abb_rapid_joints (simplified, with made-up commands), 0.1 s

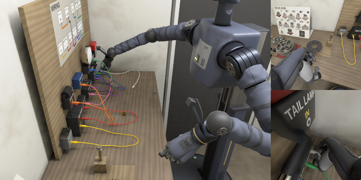R joints 58 59 -83 47 60 -41 121, 595 -662 37, 54 15 -83, -17 -95 -28, 0, tips 17 40 105, 18 61 108, 7 45 63, -10 43 56, -22 42 51. L joints -22 42 35 130 65 -81 41, 383 358 191, 4 -53 -85, -92 -34 17, 10, tips 18 -29 107, 17 -65 108, 7 -43 74, -10 -40 66, -21 -39 59. Torso joints 753. Base. Camera 623 893 781, -17 -84 -51, -98 19 1
T_ROB_R: MoveAbsJ [57.9,59.4,-82.8,46.9,59.6,-41.2,121.0], v10, fine, tool0;
T_ROB_R: g_MoveTo 0.0;
T_ROB_R: Set_thumb [16.8,40.1,105.2];
T_ROB_R: Set_index [18.0,60.7,107.9];
T_ROB_R: Set_middle [6.6,45.2,62.9];
T_ROB_R: Set_ring [-10.3,42.9,56.0];
T_ROB_R: Set_little [-22.0,42.0,50.6];
T_ROB_L: MoveAbsJ [-22.2,41.8,35.4,130.0,64.5,-81.0,41.1], v10, fine, tool0;
T_ROB_L: g_MoveTo 10.4;
T_ROB_L: Set_thumb [17.6,-28.7,106.5];
T_ROB_L: Set_index [17.4,-65.1,107.8];
T_ROB_L: Set_middle [6.5,-43.2,73.7];
T_ROB_L: Set_ring [-9.7,-40.4,66.3];
T_ROB_L: Set_little [-21.4,-39.0,59.5];
Set_torso [753.4];
Set_base [0.0,0.0,0.0];

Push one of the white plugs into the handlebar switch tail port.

T_ROB_R: MoveAbsJ [57.6,60.5,-83.0,48.9,58.9,-41.5,122.2], v80, fine, tool0;
T_ROB_R: Set_thumb [20.4,57.1,94.4];
T_ROB_R: Set_index [22.1,42.2,95.6];
T_ROB_R: Set_middle [6.7,44.4,63.5];
T_ROB_R: Set_ring [-10.7,42.4,55.8];
T_ROB_R: Set_little [-21.2,41.2,51.1];
T_ROB_L: MoveAbsJ [-22.4,41.6,35.9,130.1,64.7,-81.0,40.9], v20, fine, tool0;
T_ROB_L: g_MoveTo 10.2;
T_ROB_L: Set_thumb [17.6,-28.4,106.4];
T_ROB_L: Set_index [17.1,-64.8,107.8];
T_ROB_L: Set_middle [6.5,-43.5,73.7];
T_ROB_L: Set_ring [-9.8,-40.6,66.5];
T_ROB_L: Set_little [-21.2,-39.0,59.7];
